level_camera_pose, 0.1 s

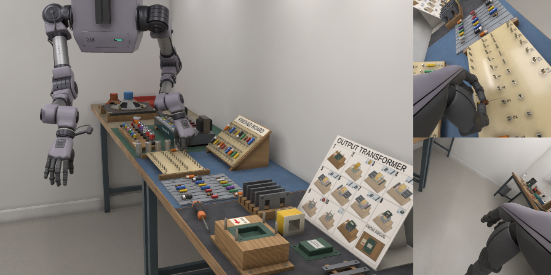R -492 615 1684, -1 100 0, -3 0 -100, 96, tips 15 -12 123, 26 105 124, 5 106 125, -16 106 122, -40 102 103. L -114 661 2184, -12 97 22, -57 -24 78, 0, tips 15 -38 108, 22 -55 110, 5 -45 63, -12 -42 56, -28 -39 51. Base. Camera 1516, 0 27 96, 100 -1 0
R377654671499600500497500400096t500500500i500500500m500500500r500500500l500500500 L471665796488597522443476578000t500500500i500500500m500500500r500500500l500500500 B500500500

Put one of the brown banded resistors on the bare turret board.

L469666800487596524446473579000t501495497i499506497m500500501l500500501
